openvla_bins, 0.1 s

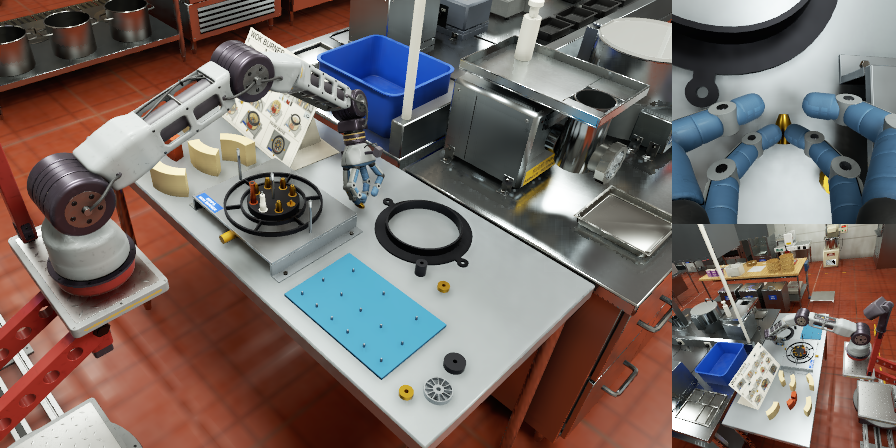R 76 -69 1594, 17 97 17, -71 24 -67, 26, tips 19 -21 131, 18 21 131, -18 8 147, -18 -10 147. Base. Camera 1012, 3 -76 -65

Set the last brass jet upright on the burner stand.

128 128 128 128 128 128 53 128 128 128 128 128 128 128 137 130 128 121 128 128 128 128
